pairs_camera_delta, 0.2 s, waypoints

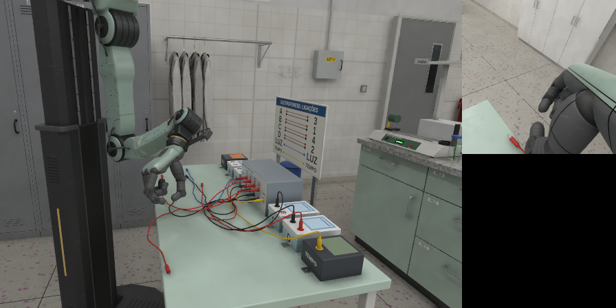R -170 135 843, 16 99 -5, -72 8 -69, 9, tips 22 36 129, 24 77 131, 8 52 90, -13 48 79. Base. Camera 528, 3 -97 -25

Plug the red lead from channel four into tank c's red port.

position x=-13 y=+1 z=+2 rotation rx=+1.4 ry=+10.2 rz=+0.4 grip=-1 thumb thumb_x=+0 thumb_y=+0 thumb_z=+0 index index_x=+0 index_y=+0 index_z=+0 middle middle_x=+0 middle_y=+0 middle_z=+0 ring ring_x=+0 ring_y=+0 ring_z=+0 | base forward=+0 left=+0 turn_left=+0.0
